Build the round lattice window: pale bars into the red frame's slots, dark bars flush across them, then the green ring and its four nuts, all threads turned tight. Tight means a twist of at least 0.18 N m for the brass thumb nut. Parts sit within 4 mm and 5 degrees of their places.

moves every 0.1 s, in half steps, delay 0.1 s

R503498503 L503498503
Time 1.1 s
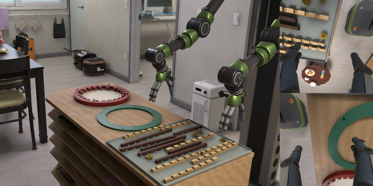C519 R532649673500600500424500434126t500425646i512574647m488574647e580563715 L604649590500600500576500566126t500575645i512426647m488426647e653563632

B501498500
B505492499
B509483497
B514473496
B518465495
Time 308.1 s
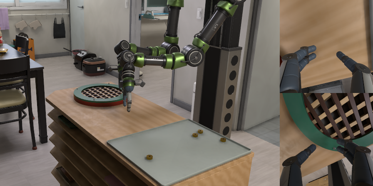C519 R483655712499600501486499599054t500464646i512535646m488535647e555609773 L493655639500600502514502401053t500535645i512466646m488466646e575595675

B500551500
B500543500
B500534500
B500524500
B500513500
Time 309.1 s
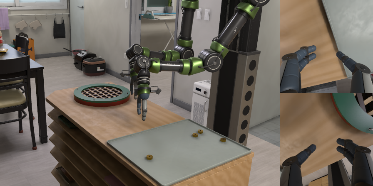C519 R495655695500600501486499599054t500464646i512535646m488535647e567609755 L505655622500600501514501401053t500535645i512466646m488466646e588595657

hold
R504486515500506500500 L506490485500504500500
R501472538500514500500 L505482468500510500500
R499458581500528500500 L507474437500518500500
R500448617500542500500 L510472406500526500500
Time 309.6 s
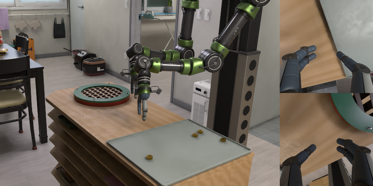C519 R495653698500600501490499600054t500464646i512535646m488535647e570609756 L506654619500600502511502401053t500535645i512466646m488466646e588595655

R503442645500554500500 L514472379498534501500
R503438661500560500500 L517472364498538501500
R504436668500562500500 L518472358498540501500
R502436672500564500500 L518472355498540501500
R500438673501564502500 L515472355498542501500
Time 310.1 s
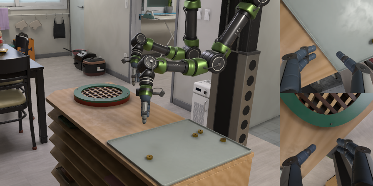C519 R495641727500600500527500596054t500464646i512535646m488535647e583608758 L508649594500600502487502401053t500535645i512466646m488466646e589594645

R500438673503564500500 L515472355498542501500
R502438675503564500500 L515472355497542503500
R503438674502564499500 L517472357497540503500
R502440669502562499500 L518472361497538503500
R502442659502558499500 L515472371498536501500
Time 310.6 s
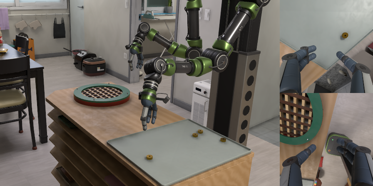C519 R495628764500600499569501573054t500464646i512535646m488535647e582608753 L511643563500600501457501410053t500535645i512466646m488466646e587587630

R500450629503546500500 L513474396498530501500
R501462595503534500500 L510478424498522501500
R502478556 L507486458
R503490529 L505494481
R502498512 L503500495
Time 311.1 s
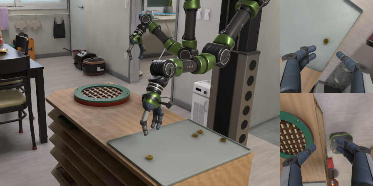C519 R495621782500600499583501556054t500464646i512535646m488535647e575609755 L512640548500600501445501417053t500535645i512466646m488466646e586580621

R501500504500502500500
R501502502
L501500502
hold
hold
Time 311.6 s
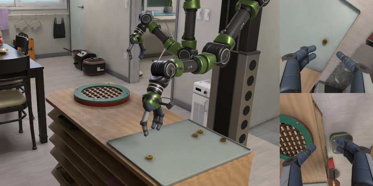C519 R495622783500600500584501555054t500464646i512535646m488535647e575609755 L512640547500600501445500417053t500535645i512465646m488466646e586580621

hold
hold
hold
L501498504
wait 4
R501504502 L503504500
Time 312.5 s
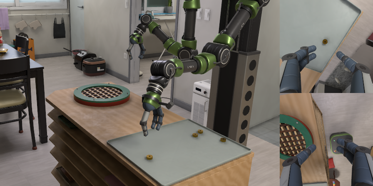C519 R495622783500600500584501555054t500464646i512535646m488535647e575609755 L512640548500600501445500417053t500535645i512466646m488466646e586580621

R501516502e498516501 L503516500e499514498
R501534502e500534500 L503534500e499532498
R503552500e502550499 L501552502e497548500
R503566500e506556498 L501564502e497554500
R503566500e503558497 L501564502e497556500
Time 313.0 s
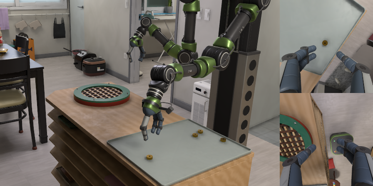C519 R495630783500600500584501555054t500464646i512535646m488535647e575615754 L512649548500600501445500417053t500535645i512466646m488466646e585586621

R501562502e502558499 L501560502e497556500
R501556502e498558501 L503556500e499556498
R501546502e494558505 L503544500e499556498
Re493544504 L503528500e499542498
R503512500
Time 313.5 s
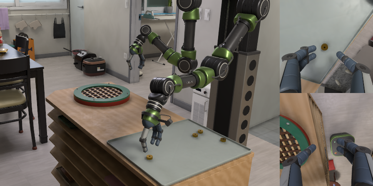C519 R495640783500600500584500555054t500464646i512535646m488535647e575627755 L512658548500600501445500417053t500535645i512465646m488466646e586598621

L501502502
hold
hold
L501508504t500493500i500507500m500507500
R501500502 L501518507497500500500t500488500i500511500m500512500
L500526510t500492500i500508500m500508500
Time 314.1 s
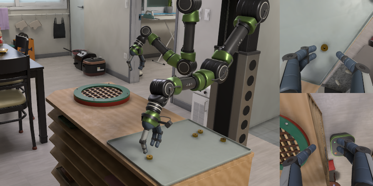C519 R495640783500600500584501555054t500464646i512535646m488535647e575628755 L512661548500600500445500417038t500528645i512472646m488473647e585599621

R501500502 L500528510i500503500m500503500
L501526507t500498500i500502500m500503500
L502524506t500497500
L503526503t500492498i500506499m500507499
L503528503t500499500i500501500m500501500
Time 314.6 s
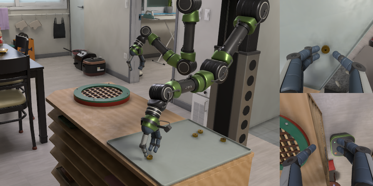C519 R495640783500600500584501555054t500464646i512535646m488535647e575628755 L512666549500600499445500417027t500522644i512477646m488478646e585600622

L503526500t500494499i500505500m500505499
L503522500t500502501i500500501m500499500
Lt500502501
Lm500498501
L501500502
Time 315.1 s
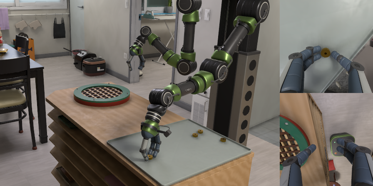C519 R495640783500600500584501555054t500464646i512535646m488535647e575628755 L512670549500600499445499417029t500523645i512478647m488477647e585599622

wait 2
L501500502t500496500i500504500m500505500
Lt500495500i500505500m500506500
Lt500495500i500505500
L503494500i500502500m500502500
L503474500t500495498i500504498m500504498
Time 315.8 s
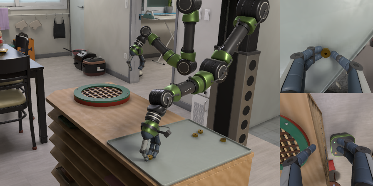C519 R495640783500600500584501555054t500464646i512535646m488535647e575628755 L512670549500600499445499417020t500519646i512482647m488482647e585599622

L503450503t500489496i500508497m500509497
L500432518t500486494i500511496m500512495
L496426542
L489432581t500487495i500510497m500512496
L482442619502502499500
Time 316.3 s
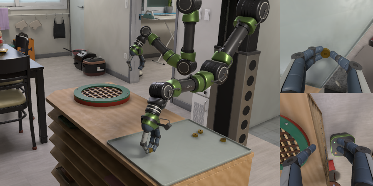C519 R495640783500600500584500555054t500464646i512535646m488535647e575628755 L511660553500600499445499417016t500516644i512484646m488483646e587603626

L477458651m500512496
L474470669
L475482677502500499500
L474488679
L474494679
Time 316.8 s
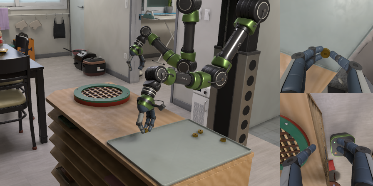C519 R495640783500600500584500555054t500464646i512535646m488535647e575628755 L506653583500600500444500417016t500516644i512484646m488483646e590613642

L474496679503500497500
L474496679
L474496679
L474494679t500489496
L474496679
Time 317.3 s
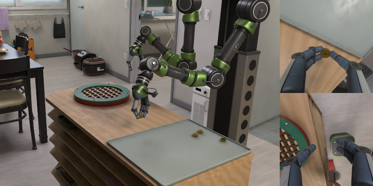C519 R495640783500600500584500555054t500464646i512535646m488535647e575628755 L501652619501600500444501417016t500516644i512484646m488483646e591616657

L474494679503500500500
L474494679
L474494679
L473494678
L473496678503500497500
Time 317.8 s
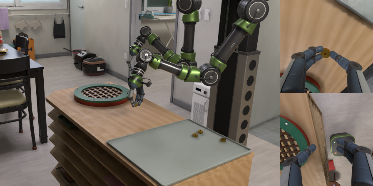C519 R495640783500600500584500555054t500464646i512535646m488535647e575628755 L495651659501600501444502417016t500516644i512484646m488483646e588615669

L476496678
L476494678
L476494678503500500500
L474492679
L476494678
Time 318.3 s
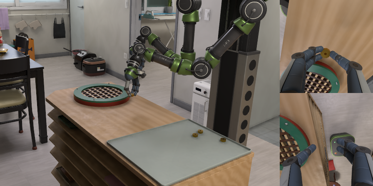C519 R495640783500600500584500555054t500464646i512535646m488535647e575628755 L490651691502600502444503417016t500516644i512484646m488483646e580608684

L476494672503500500500
L477494661
L482492629
L488490593
L496492552
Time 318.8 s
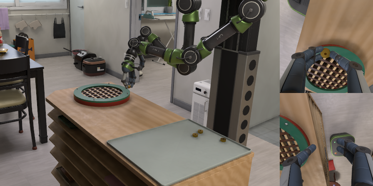C519 R495640783500600500584500555054t500464646i512535646m488535647e575628755 L485650724503600503444504417016t500516644i512484646m488483646e571594699

L499496524
hold
L503500500
L503500500
hold
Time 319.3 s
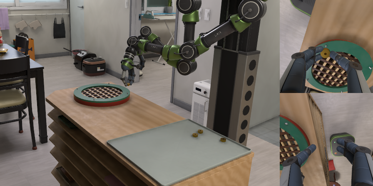C519 R495640783500600500584500555054t500464646i512535646m488535647e575628755 L484649727502600503444504417016t500516644i512484646m488483646e570592701

hold
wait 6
L505498496
hold
hold
hold
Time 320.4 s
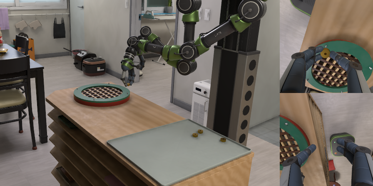C519 R495640783500600500584501555054t500464646i512535646m488535647e575628755 L484650727502600503444504417016t500516644i512484646m488483646e570593700

hold
L503518503
L501536507
L501546507
L501544504
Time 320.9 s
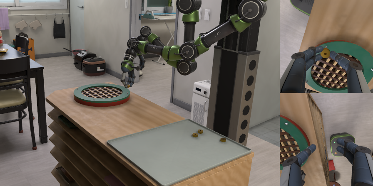C519 R495640783500600500584501555054t500464646i512535646m488535647e575628755 L484655728503600503444504417016t500516644i512484646m488483646e569592701

L503534500
L503526500
hold
hold
hold
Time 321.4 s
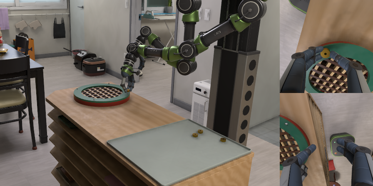C519 R495640783500600500584501555054t500464646i512535646m488535647e575628755 L484660728502600503444504417016t500516644i512484646m488483646e569591702

L503500497
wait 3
L503498500
hold
L500500500
L502506499
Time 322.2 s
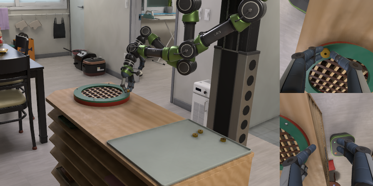C519 R495640783500600500584501555054t500464646i512535646m488535647e575628755 L484660728502600503444504417016t500516644i512484646m488483646e569591701

L502510499
L504512499
L504510499
L504510499
L504498499t500490497
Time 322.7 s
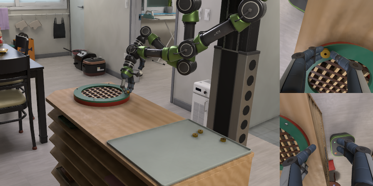C519 R495640783500600499584501555054t500464646i512535646m488535647e575628755 L484662728502600503444504417015t500516644i512484646m488483646e568590702

hold
hold
L502498499
hold
hold
L502498499500506500500i500508497
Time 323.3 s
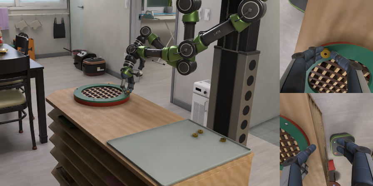C519 R495640783500600499584501555054t500464646i512535646m488535647e575628755 L484662728502600503444504417016t500517645i512485646m488483646e568590702

L503500500497542503500t500491497
L503500503495582507500
L503500503495614507500m500511496
L503500503497630505500i500508497
L501500502498636504500
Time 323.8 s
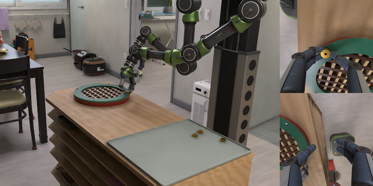C519 R495640783500600500584501555054t500464646i512535646m488535647e575628755 L484662729502600501415502447016t500517645i512485646m488484646e576600697

L501500502500630503500
L501500502501596504500
hold
hold
L502500499501508502500
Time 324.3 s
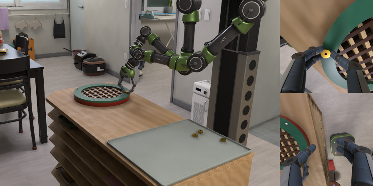C519 R495640783500600500584501555054t500464646i512535646m488535647e575628755 L484662729500600499401500513016t500517645i512485646m488484646e580606692

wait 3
Lt500495498i500504499m500505498
L503498500t500499500i500501500m500501500
Lt500502500i500498500m500499500
Lt500503500i500497500m500498500
Lt500504500i500496500m500496500
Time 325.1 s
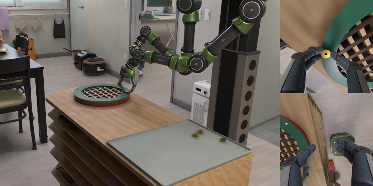C519 R495640783500600500584501555054t500464646i512535646m488535647e575628755 L484662729500600500401500515020t500519645i512483646m488482646e580606691

L503496500m500497500
L502486499
L502474499t500501500i500498500m500498500
L502464499t500501500i500498500
L503462500
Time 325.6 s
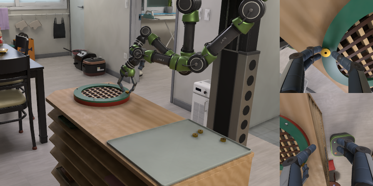C519 R495640783500600500584501555054t500464646i512535646m488535647e575628755 L484658729500600500401500515027t500523645i512479646m488478646e580606691

L503472500
Lt500501500
hold
hold
Li500499500
hold
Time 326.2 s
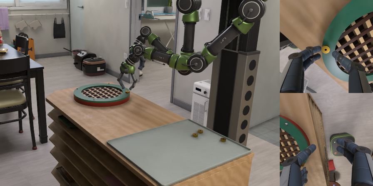C519 R495640783500600500584501555054t500464646i512535646m488535647e575628755 L484656729500600500401500515029t500524645i512478646m488478646e580606691

B500498500
B500493500
B500485500
B500477500
B500469501
B501462501
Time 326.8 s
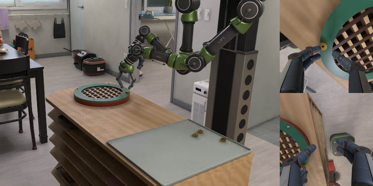C519 R491640788500600500584501555054t500464646i512535646m488535647e569628762 L480655734500600500401500515029t500524645i512477646m488478646e575606699

B501455501
B501450500
B500446501
B501443501
B501440501
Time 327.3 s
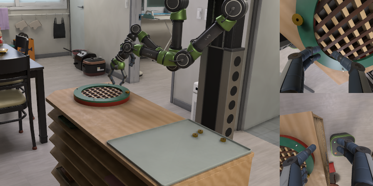C519 R476640809500600500584500555054t500464646i512535646m488535647e553628783 L464656755500600500401500515029t500524645i512477646m488478646e559606720

B501439501
L502498499 B500438501
B500439501
B501440501
B501443501
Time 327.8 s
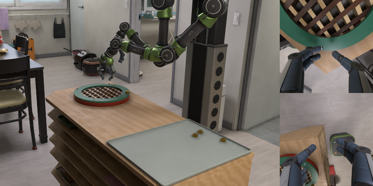C519 R454640837500600499583501555054t500464646i512535646m488535647e534628809 L443656783500600500401500514029t500524645i512477646m488478646e540606746

B501447501
B500452501
B500458500
B500464500
B501471500
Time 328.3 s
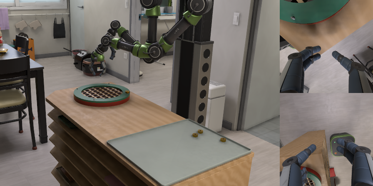C519 R441641855500600499583500555054t500464646i512535646m488535647e520628829 L429656801500600500401500514029t500524645i512477646m488478646e526606765

B501479501
B500487500
hold
hold
hold
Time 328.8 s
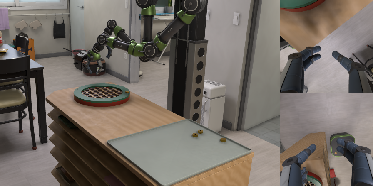C519 R436640861500600499583500555054t500464646i512535646m488535647e516628833 L425656807500600500401500514029t500524645i512477646m488478646e522606770

hold
hold
hold
L516494484500496500500
L533488462500488500500
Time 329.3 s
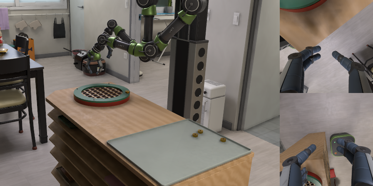C519 R436640861500600499583500555054t500464646i512535646m488535647e516628834 L425656807500600500401500514029t500524645i512477646m488478646e522606770

L561486423500478500500
L584488394500468500500
L602494372500462500500
L611496361500458500500
L616498358500458500500
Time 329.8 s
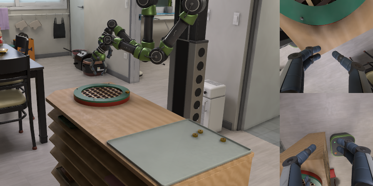C519 R436640861500600499583501555054t500464646i512535646m488535647e516628834 L440654787499600500400499493029t500524645i512477646m488478646e538618760

L616498355499456498500
L616500355499456498500
L618500354499456498500
L618500354499456498500
L618498354499456498500
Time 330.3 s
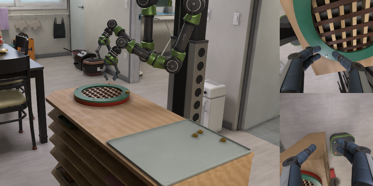C519 R436640861500600499583501555054t500464646i512535646m488535647e516628834 L463654758499600500407499464029t500524645i512477646m488478646e560626750

L616498355499456498500
L616498355499456498500
L616500355499456498500
L616500355499456498500
L616500355497456500500
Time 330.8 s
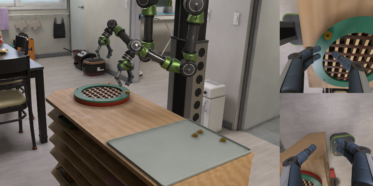C519 R436640861500600499583501555054t500464646i512535646m488535647e516628834 L483653732499600501420500441029t500524645i512477646m488478646e580628747

L616500355497458500500
L616500355499458498500
L616500355499456498500
L616500355499456498500
L616500355497456500500
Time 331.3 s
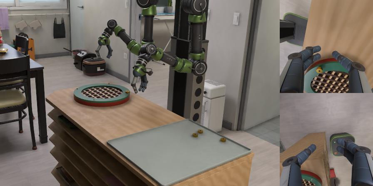C519 R436640861500600499583501555054t500464646i512535646m488535647e516628834 L505653703499600501441500420029t500524645i512477646m488478646e589627753

L618500354497456500500
L618500354499456498500
L616500352499456498500
L616500352499456498500
L616500352497456497500
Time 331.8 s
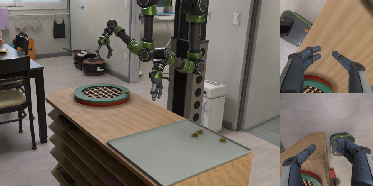C519 R436640861500600499583501555054t500464646i512535646m488535647e516628834 L530653671499600501470501405029t500524645i512477646m488478646e582627754

L616500352497456497500
L616500352499456498500
L618500354499456498500
L619498352499456498500
L618500354499456498500
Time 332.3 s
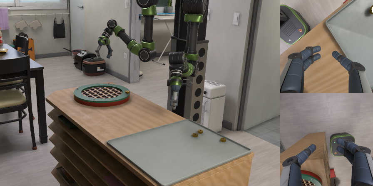C519 R436640861500600500583501555054t500464646i512535646m488535647e516628834 L552653642499600501500501400029t500524645i512477646m488478646e575627737

L616502355499458498500
L611508361499460498500
L594518384497466500500
L569526414497474500500
L543524449
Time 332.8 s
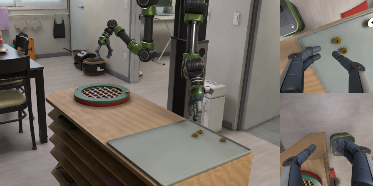C519 R436640861500600500583501555054t500464646i512535646m488535647e516628834 L571655618499600501524501403029t500524645i512477646m488478646e575623717

L521516475
L508508491
L502504499499498498500
R501500502
hold
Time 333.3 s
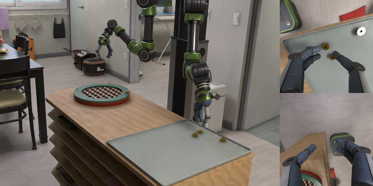C519 R436640861500600500583501555054t500464646i512535646m488535647e516628834 L575659613500600500529500404029t500524645i512477646m488478646e575622714

L501500502
hold
hold
L501524502
L500548503
L500558503
